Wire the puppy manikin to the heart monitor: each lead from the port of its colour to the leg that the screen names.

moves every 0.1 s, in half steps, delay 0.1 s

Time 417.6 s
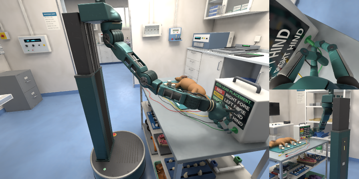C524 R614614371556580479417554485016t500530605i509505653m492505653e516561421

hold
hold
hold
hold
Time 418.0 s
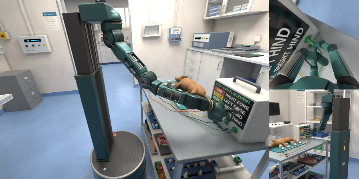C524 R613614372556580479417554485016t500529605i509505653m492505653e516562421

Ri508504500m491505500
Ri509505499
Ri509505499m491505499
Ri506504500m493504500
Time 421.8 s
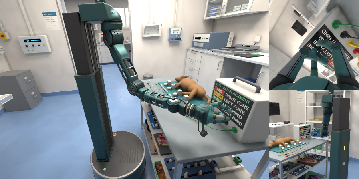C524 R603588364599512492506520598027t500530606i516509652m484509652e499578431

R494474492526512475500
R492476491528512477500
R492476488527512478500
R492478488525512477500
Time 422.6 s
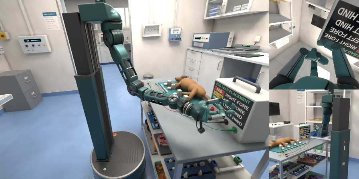C524 R599577359595484474522473594027t500530606i516509652m484509652e498579434

R491486489527510478500
R491486489528510477500
R489490491528510477500
R489492491529508478500
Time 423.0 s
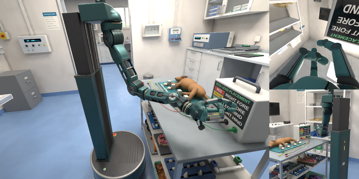C524 R596574356589474462522450584027t500530606i516509652m484509652e498579435

R489492491528508479500
R491494492527508478500
R491496492528508479500
R491498492529510478500
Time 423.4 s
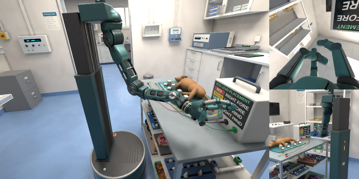C524 R594573354582470451516430570027t500530606i516509652m484509652e498580436

R492500493529510478500
R491500495528508479500
R493502496530506481500
R494506498530506481500
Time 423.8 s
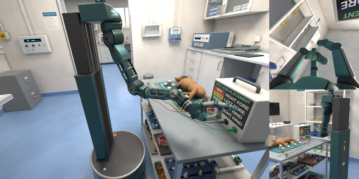C524 R592573352573470439507414551027t500530606i516509652m484509652e499580437

R494506500531508479500
R494506500531508479500
R496510502530506481500
R497510503531506482500
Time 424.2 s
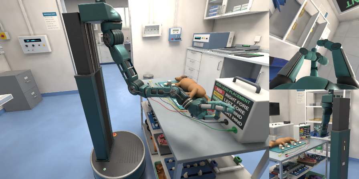C524 R591575352565475428495405529027t500530606i516509652m484509652e499580437

R498510506531506482500
R499510507531506482500
R499512510531506482500
R501512511531504482500
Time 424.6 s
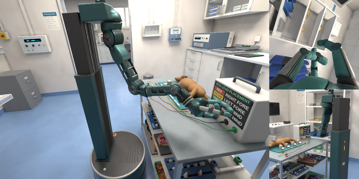C524 R590578354558484420482402506027t500530606i516509652m484509652e500580438

R504514514533504483500
R504514517533504483500
R506512518533504483500
R506512518530502486500
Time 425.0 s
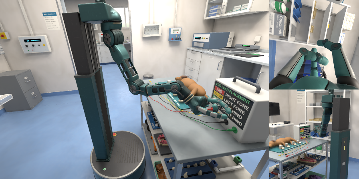C524 R591581357554498416469407482027t500530606i516509652m484509652e500579438

R504506511518502492500
hold
hold
hold
R502506510515500495500
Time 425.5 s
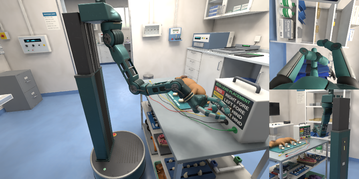C524 R591582358554502416465410475027t500530606i516509652m485509652e500579438

R506510521530502486500
R508508528534502485500
R510508532533502486500
R510508532534500487500
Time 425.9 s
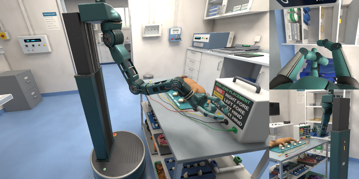C524 R592585363554515417457420458027t500530606i516509652m485509652e501579439

R510508532536500486500
R510506535534500487500
R509502539536498489500
R510500540536498489500
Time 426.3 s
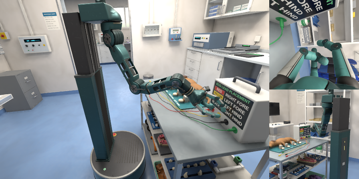C524 R595587371556531423450439439027t500530606i516509652m485509652e501579438

R509498542535498490500
R509496545535496490500
R508492546536496489500
R506490545536496492500
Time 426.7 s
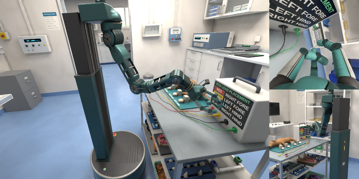C524 R597586381560546435447462424027t500530606i516509652m485509652e502579438

R505486546536496492500
R504484548536494492500
R500480550536492492500
R497476550535492493500
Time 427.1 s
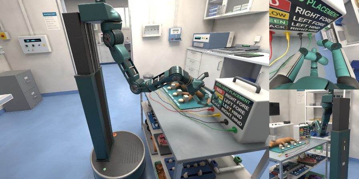C524 R598584392566558452449488415027t500530606i516509652m485509652e502578437

R497472550535492493500
R494470547535492493500
R489468546535492493500
R489470538529492493500
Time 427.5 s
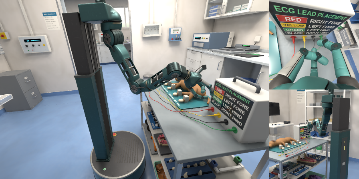C524 R597577404571565473454514412027t500530606i516509652m485509652e502578436

R489476528522494495500
R493486515513496498500
R499496504
hold
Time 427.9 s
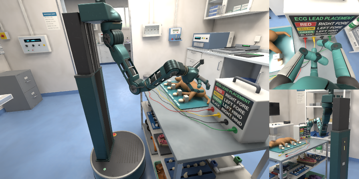C524 R595573409574565485458528414027t500530606i516509652m485509652e501578435

hold
hold
B500500505
B500500514
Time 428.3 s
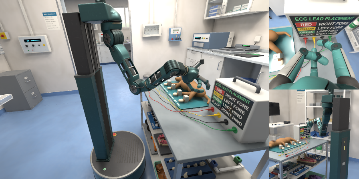C524 R595573409574565485458528413027t500530606i516509652m485509652e501578435

B500500524
R500500503 B500500533
B500500542
R500498503 B500500550
